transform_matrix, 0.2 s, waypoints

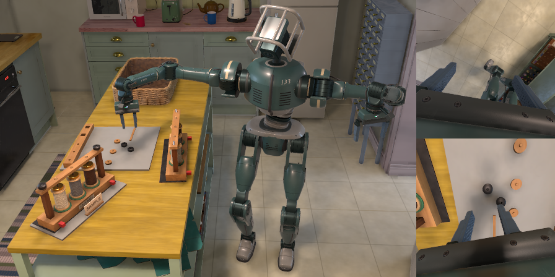R 327 -645 139, 6 4 -100, 43 -90 -1, 46. L 289 441 219, 0 1 -100, 48 -87 -1, 110. Base. Camera 1982 285 1179, -81 -26 -52, -29 96 -3
right matrix: 0.899 0.432 0.065 0.327 0.430 -0.902 0.044 -0.645 0.077 -0.012 -0.997 0.139; gripper: 0.046
left matrix: 0.875 0.485 0.003 0.289 0.485 -0.875 0.010 0.441 0.008 -0.007 -1.000 0.219; gripper: 0.110
base: 0.000 0.000 0.000

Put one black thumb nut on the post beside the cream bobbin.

right matrix: 0.890 0.455 0.020 0.326 0.455 -0.890 0.021 -0.678 0.027 -0.009 -1.000 0.109
left matrix: 0.875 0.485 0.003 0.289 0.485 -0.875 0.011 0.441 0.008 -0.008 -1.000 0.219
